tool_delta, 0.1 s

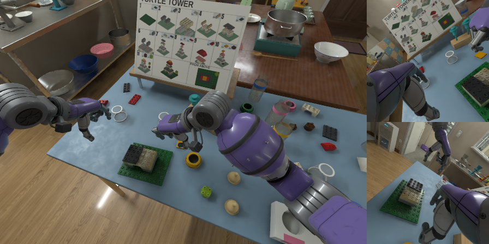R -39 462 274, -1 100 0, -90 0 43, 31, tips 16 15 107, 16 79 108, 6 44 74, -10 40 66. L -270 425 313, 0 100 0, -34 0 -94, 50, tips 15 -2 124, 15 -91 125, 6 -44 74, -10 -40 66. Base. Head 0 52. Camera 1313, 0 79 61, 100 0 0

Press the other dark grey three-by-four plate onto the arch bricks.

R501501500500500500501t499501500i500500500m500500499r500500500 L499501500500500500499t500500500i500499500m500500500r500500500 B503474499 E499499
